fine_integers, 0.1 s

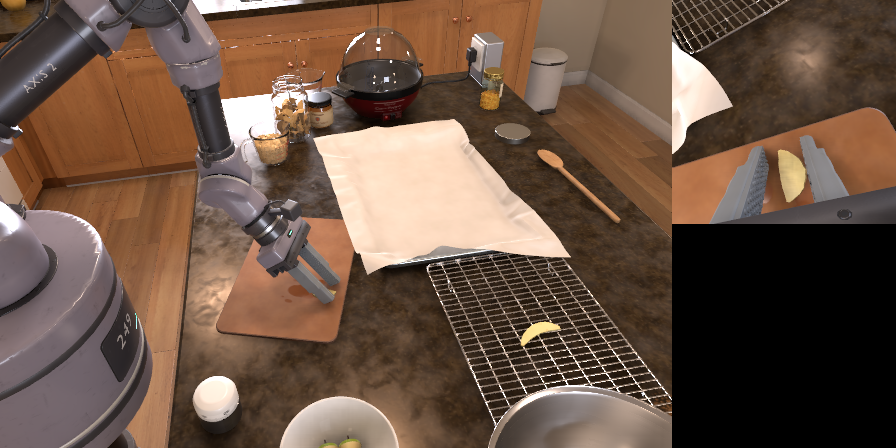R 493 75 24, 56 -24 -79, -40 -92 0, 34. Camera 439 -565 676, 9 78 -62, 99 -16 -5
49259,7462,2386,27997,-5817,9541,3407

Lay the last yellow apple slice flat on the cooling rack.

49171,7508,2287,27997,-5819,9543,3098
